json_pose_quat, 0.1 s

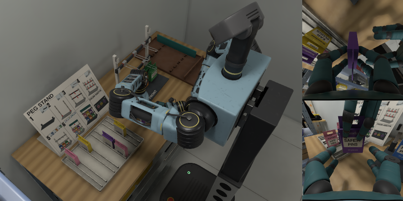R 375 -6 889, 64 74 -21, 75 -66 0, 75, tips 19 -46 131, 19 46 131, -19 46 131, -19 -46 131. L 418 40 928, -19 17 -97, -65 -76 0, 17, tips 19 17 130, 19 -16 131, -19 -17 131, -19 16 131. Base. Camera -84 669 2015, 36 -52 -77, -82 -58 0
{"right": {"position": [0.375, -0.006, 0.889], "rotation": [0.260, -0.708, -0.321, -0.572], "gripper": 0.075, "thumb": [0.019, -0.046, 0.131], "index": [0.019, 0.046, 0.131], "middle": [-0.019, 0.046, 0.131], "ring": [-0.019, -0.046, 0.131]}, "left": {"position": [0.418, 0.040, 0.928], "rotation": [0.046, -0.929, 0.346, 0.122], "gripper": 0.017, "thumb": [0.019, 0.017, 0.130], "index": [0.019, -0.016, 0.131], "middle": [-0.019, -0.017, 0.131], "ring": [-0.019, 0.016, 0.131]}, "base": [0.000, 0.000, 0.000]}

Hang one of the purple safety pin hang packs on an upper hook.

{"right": {"position": [0.383, 0.001, 0.890], "rotation": [0.266, -0.708, -0.321, -0.570], "gripper": 0.078, "thumb": [0.019, -0.048, 0.131], "index": [0.019, 0.048, 0.131], "middle": [-0.019, 0.048, 0.131], "ring": [-0.019, -0.048, 0.131]}, "left": {"position": [0.418, 0.039, 0.928], "gripper": 0.003, "thumb": [0.019, 0.012, 0.128], "index": [0.019, -0.007, 0.127], "middle": [-0.019, -0.007, 0.127], "ring": [-0.019, 0.006, 0.127]}}
